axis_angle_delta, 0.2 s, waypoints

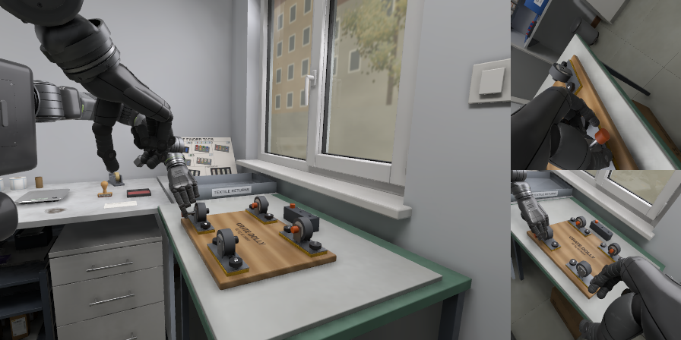R 426 -133 285, -20 24 -95, 65 76 6, 37, tips 15 21 124, 24 72 125, 6 73 125, -10 40 66, -22 39 59. L 395 269 79, 21 8 -97, -36 93 0, 20, tips 15 -22 124, 15 -72 126, 7 -44 74, -10 -41 66, -21 -39 59. Base. Camera 602 -524 335, 1 99 -15, 100 0 2

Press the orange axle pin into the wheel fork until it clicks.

right position: 0.0 0.0 0.0; gripper: 3.7; thumb: 0.0 0.0 0.0; index: 0.0 0.0 0.0; middle: 0.0 -0.1 0.0; ring: 0.0 0.0 0.0; little: 0.0 0.0 0.0
left position: 0.0 0.0 0.0; rotation: 0.02 -0.99 0.13 0.1; gripper: 2.0; thumb: 0.1 0.0 0.0; index: 0.0 0.0 0.0; middle: 0.0 0.0 0.0; ring: 0.0 0.1 0.0; little: 0.0 0.0 0.0
base: 0.0 0.0 0.0
